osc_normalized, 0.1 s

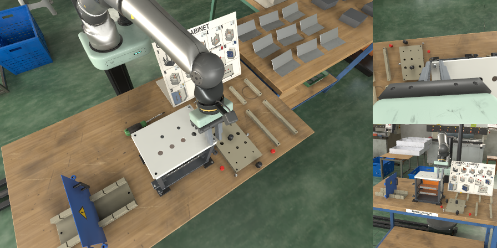R 789 116 240, 37 0 -93, 1 -100 1, 21. Base. Camera 935 -81 750, -40 26 -88, 52 86 2

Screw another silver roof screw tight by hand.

[-0.001, 0.000, 0.004, 0.009, -0.008, 0.251, 0.62, 0.000, 0.000, 0.000]
